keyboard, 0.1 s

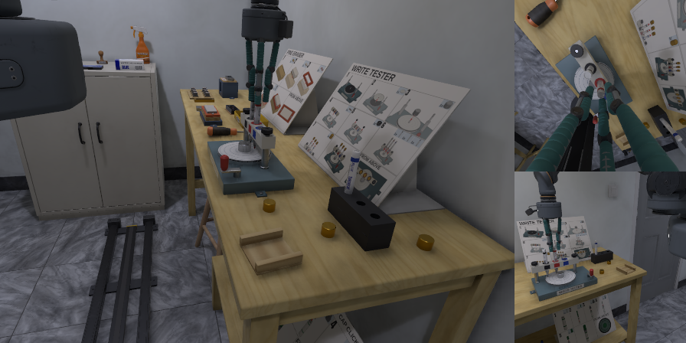R 13 163 806, -1 100 0, 90 1 44, 27. Base. Camera 348, 2 42 91, 100 -6 0

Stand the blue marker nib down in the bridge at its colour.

> d11 r10 s15 z4
